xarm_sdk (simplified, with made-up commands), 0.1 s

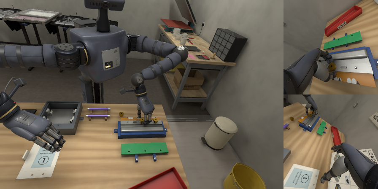R 330 -462 195, 0 0 -100, 80 60 0, 96, tips 15 -12 123, 21 106 124, 4 106 125, -13 107 122, -28 104 102. L 433 -35 69, 1 1 -100, -98 21 -1, 34, tips 15 -23 124, 24 -71 125, 6 -72 125, -10 -41 64, -22 -40 56. Base. Camera 733 -495 670, -46 64 -61, 74 66 13
right.set_servo_cartesian([329.5, -461.6, 195.5, 179.9, 0.2, 126.9])
right.set_gripper_position(850)
right.move_thumb(14.9, -12.0, 123.1)
right.move_index(21.1, 105.7, 124.2)
right.move_middle(4.0, 106.3, 125.3)
right.move_ring(-12.5, 106.7, 121.6)
right.move_little(-28.1, 104.4, 102.2)
left.set_servo_cartesian([433.0, -35.1, 68.9, -179.7, 0.4, -102.4])
left.set_gripper_position(302)
left.move_thumb(14.6, -22.5, 124.2)
left.move_index(23.8, -71.3, 125.3)
left.move_middle(6.5, -71.9, 124.7)
left.move_ring(-10.2, -40.7, 63.7)
left.move_little(-22.0, -39.6, 55.9)
base.move(0.0, 0.0, 0.0)

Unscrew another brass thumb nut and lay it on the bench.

right.set_servo_cartesian([329.6, -461.4, 196.3, 180.0, 0.2, 126.9])
left.set_servo_cartesian([433.6, -34.9, 69.9, -180.2, 0.2, -130.2])
left.set_gripper_position(303)
left.move_thumb(14.7, -23.2, 124.3)
left.move_index(23.7, -70.9, 125.3)
left.move_middle(6.4, -71.8, 124.7)
left.move_ring(-10.2, -40.4, 64.9)
left.move_little(-21.0, -39.6, 57.5)
base.move(-0.1, 0.0, 0.0)
